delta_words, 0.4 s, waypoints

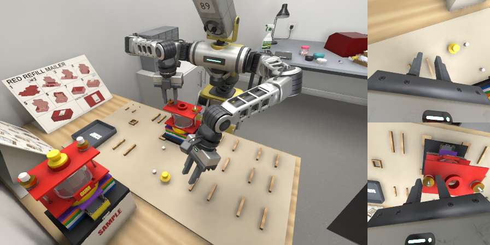R -68 385 638, 0 100 0, 98 0 -17, 33. L 3 466 321, -37 91 -20, -48 0 88, 30. Base. Camera 1398, -2 62 78, 100 3 0

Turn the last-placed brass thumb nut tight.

R right 0 ccw 18 close 17 L right 0 B500500500
